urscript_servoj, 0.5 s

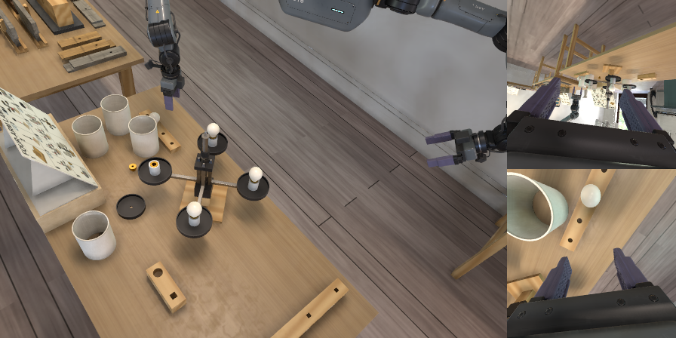R joints 81 75 -120 109 -54 -14 21, 330 -427 196, -1 0 -100, -99 -16 1, 68. L joints 107 93 -129 83 -72 53 -6, 312 499 349, 7 -78 -62, 100 9 0, 94. Torso joints 560. Base. Camera 1275 128 1145, -62 -13 -77, -34 93 12
servoj([1.4130, 1.3106, -2.0877, 1.9041, -0.9473, -0.2384, 0.3671]) # right
rq_move(71) # right
servoj([1.8602, 1.6221, -2.2586, 1.4566, -1.2580, 0.9281, -0.1099]) # left
rq_move(1) # left
set_torso([0.560])
set_base([0.000, 0.000, 0.0000])

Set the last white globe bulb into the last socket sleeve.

servoj([1.3425, 1.3396, -2.1495, 1.6360, -0.7737, -0.0944, -0.4992]) # right
rq_move(0) # left
